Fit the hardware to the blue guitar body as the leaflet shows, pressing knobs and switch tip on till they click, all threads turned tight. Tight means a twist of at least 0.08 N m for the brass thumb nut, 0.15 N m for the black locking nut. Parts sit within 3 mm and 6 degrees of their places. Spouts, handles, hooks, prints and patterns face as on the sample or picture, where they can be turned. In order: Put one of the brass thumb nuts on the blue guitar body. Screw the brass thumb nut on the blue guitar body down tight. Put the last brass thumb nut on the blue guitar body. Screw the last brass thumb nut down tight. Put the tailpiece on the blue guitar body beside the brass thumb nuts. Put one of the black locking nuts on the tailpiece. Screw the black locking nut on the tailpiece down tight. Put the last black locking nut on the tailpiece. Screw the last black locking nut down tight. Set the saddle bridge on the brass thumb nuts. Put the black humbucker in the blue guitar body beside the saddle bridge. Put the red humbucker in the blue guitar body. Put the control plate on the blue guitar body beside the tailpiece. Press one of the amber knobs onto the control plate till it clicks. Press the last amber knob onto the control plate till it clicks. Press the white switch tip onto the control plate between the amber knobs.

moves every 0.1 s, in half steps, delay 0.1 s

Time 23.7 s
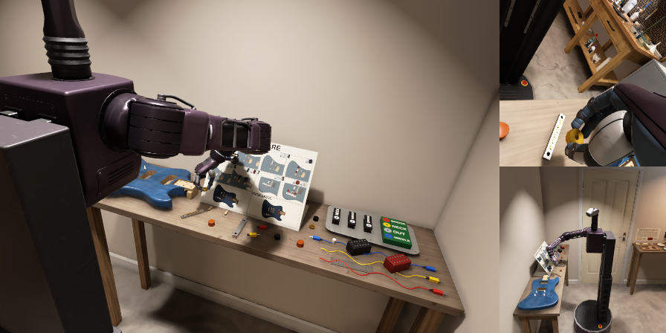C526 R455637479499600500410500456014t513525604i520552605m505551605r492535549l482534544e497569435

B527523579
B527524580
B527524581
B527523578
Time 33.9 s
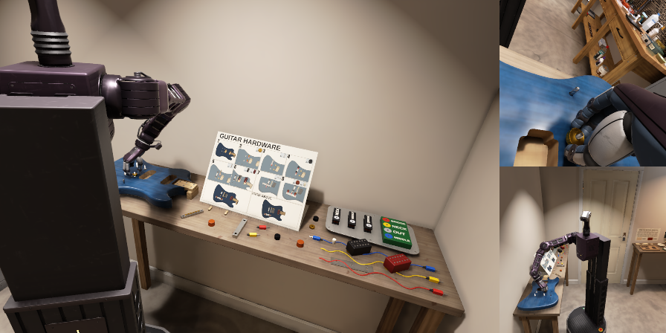C526 R380651516500600500425500434015t513525604i520553605m505550606r492533555l482532550e431563500

R499498497501538498500r500500497l501500498e540500497
R497498497501580498500l501501498
R497498497500610500500r500500498
R497498497499620502500r500500498l500500498
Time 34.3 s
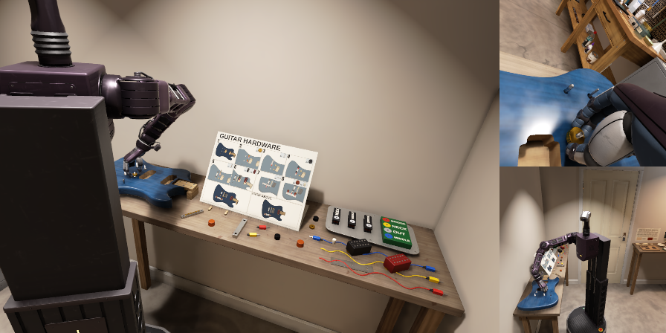C526 R380651516501600500407501463013t512525604i520552605m506550605r492533552l483533547e441561499

R495498496499622502500
R493496497499624502500t503513497r500500498l500500498e476450510
R494496498502622501500e474480506
R496498498501620498500t505515496i500498500r500501498l500501498e496520498
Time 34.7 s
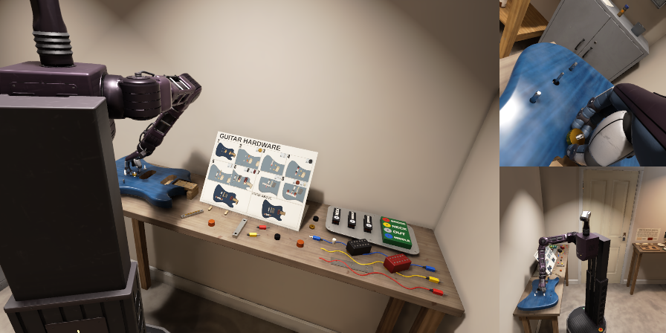C526 R380651516499600499406499533014t510524605i519550604m506549605r492533550l482533545e440553500

R497500497501620498500i500499500e518566488
R497500497499620497500e515594480
R497500497499622497500r500501499l500501499
R496500498498622499500e450562490
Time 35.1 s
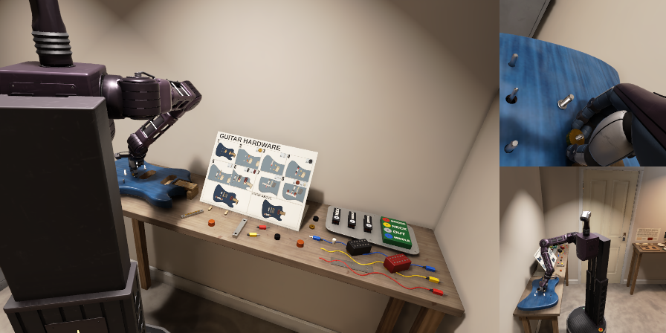C526 R381651516499600500460500591014t511524605i520551605m506550605r492534548l482534544e441563499

R493500497498620499500e407514504
R493500497501620498500e369466512
R494500500501622498500i499496499m499494498r499501499e356444506
R494498500501620498500t503511497m499494498e379456494
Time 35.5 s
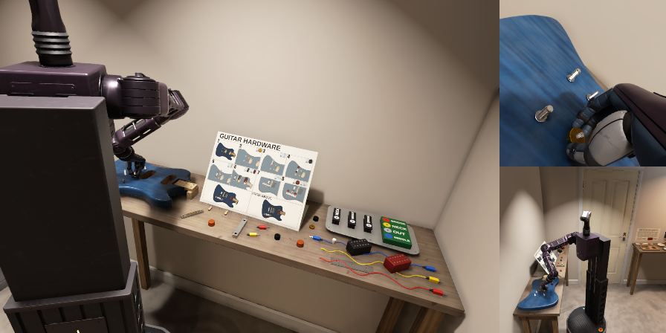C526 R381651516500600499539501592013t512526604i520552605m506551605r492535548l482535543e426567499

R494498500501586498500t501504499i500498499m500498499r500501500e424480490
R496498500500542500500t500499500i500501500m501501500r501499501
R496500500t500497500i500503500m501503500
Rt501495500i500505500m500504500
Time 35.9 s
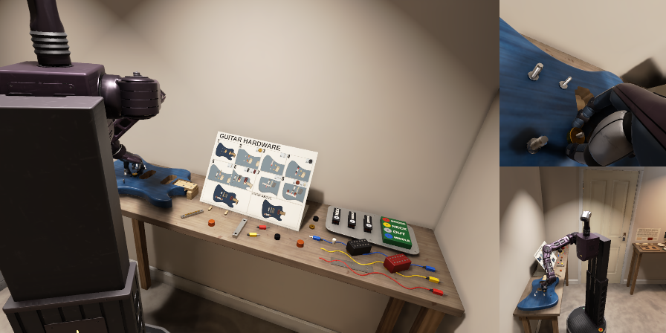C526 R381651516501600500583500555015t511525605i520553605m506552606r492535547l482535543e410562498

Rt501495500i500505500m500508499r500500502l500499503
Rr499499505
Rt500499500m500504500l501498503
Rr500500502l501499504
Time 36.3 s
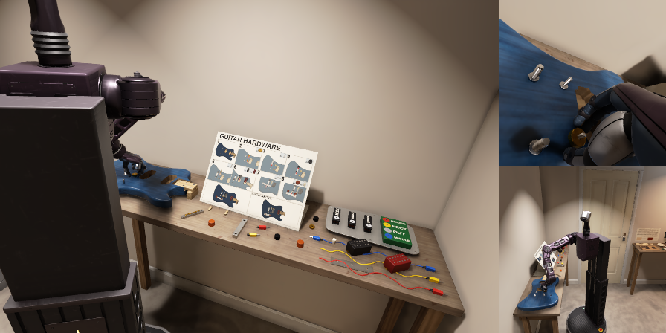C526 R380651516500600500584500555027t512519605i520558605m506559605r492534551l482534545e410562498

Rm499499500r500500502
hold
Rr500500502l500500501
Rr500500502l500500501
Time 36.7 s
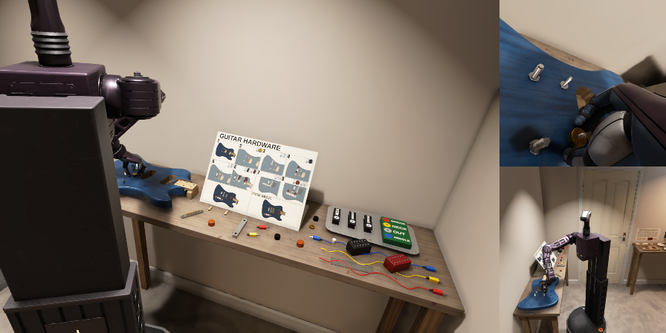C526 R380651516500600500584500555027t512519605i520559605m505559605r492534555l482533549e410562498

Rl500500501
hold
hold
R501498498
hold
R501500498
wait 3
R498498499501456498500
